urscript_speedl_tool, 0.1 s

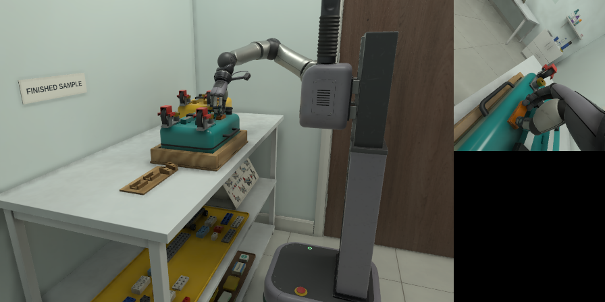R -25 241 1200, -1 100 0, -35 -1 -94, 21, tips 12 22 104, 20 55 105, 5 56 105, -9 34 55. Base. Camera 1153, 0 31 95, 100 1 0

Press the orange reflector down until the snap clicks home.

speedl(in_tool([-0.005, 0.002, -0.068, 0.00, 0.00, 0.00]), a=5)
rq_move(194)
set_thumb([0.000, 0.000, 0.000])
set_index([0.000, 0.000, 0.000])
set_middle([0.000, 0.000, 0.000])
set_ring([0.000, 0.000, 0.000])
set_base([0.000, 0.000, 0.00])
